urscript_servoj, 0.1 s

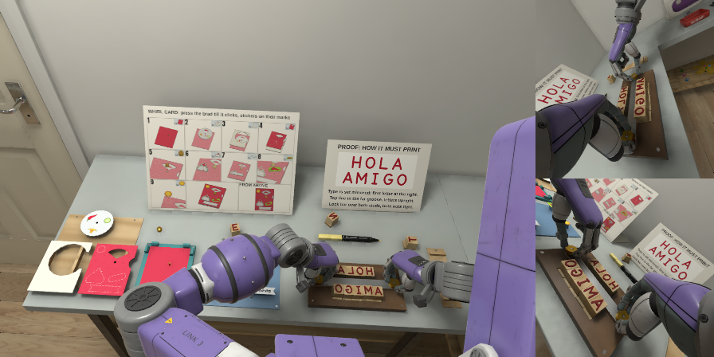R joints 83 48 -91 124 27 -64 67, 430 -78 43, 0 1 -100, 93 38 0, 16, tips 16 32 123, 25 62 125, 6 64 125, -10 43 56. L joints 72 55 -71 113 68 -48 -8, 431 114 41, -1 0 -100, -48 88 1, 16, tips 18 -32 124, 23 -65 125, 5 -62 124, -10 -43 56. Torso joints 458. Base. Camera -17 260 894, 67 -1 -74, 4 -100 5
servoj([1.4542, 0.8391, -1.5926, 2.1654, 0.4633, -1.1088, 1.1616]) # right
rq_move(212) # right
set_thumb([0.016, 0.032, 0.123]) # right
set_index([0.025, 0.062, 0.125]) # right
set_middle([0.006, 0.064, 0.125]) # right
set_ring([-0.010, 0.043, 0.056]) # right
servoj([1.2479, 0.9624, -1.2405, 1.9772, 1.1853, -0.8377, -0.1396]) # left
rq_move(213) # left
set_thumb([0.018, -0.032, 0.124]) # left
set_index([0.023, -0.065, 0.125]) # left
set_middle([0.005, -0.062, 0.124]) # left
set_ring([-0.010, -0.043, 0.056]) # left
set_torso([0.458])
set_base([0.000, 0.000, 0.0000])

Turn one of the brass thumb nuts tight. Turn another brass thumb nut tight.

servoj([1.4545, 0.8406, -1.5920, 2.1655, 0.4647, -1.1092, 1.1622]) # right
rq_move(251) # right
set_thumb([0.021, 0.062, 0.110]) # right
set_index([0.021, 0.046, 0.119]) # right
set_middle([0.005, 0.046, 0.117]) # right
servoj([1.2794, 0.9431, -1.2509, 1.9215, 1.3313, -0.8572, -0.3555]) # left
rq_move(252) # left
set_thumb([0.014, -0.062, 0.111]) # left
set_index([0.022, -0.047, 0.118]) # left
set_middle([0.006, -0.050, 0.118]) # left
